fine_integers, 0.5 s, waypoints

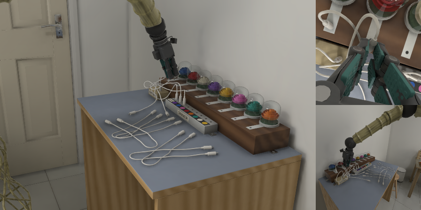R 893 155 132, 36 10 -93, 26 -97 0, 11. Base. Camera 461 -1413 591, 22 91 -35, 97 -22 1
89283,15455,13152,-30111,-3927,-5800,1072,0,0,0

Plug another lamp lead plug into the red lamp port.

90072,15561,12536,-30209,-3312,-5908,0,4,0,5
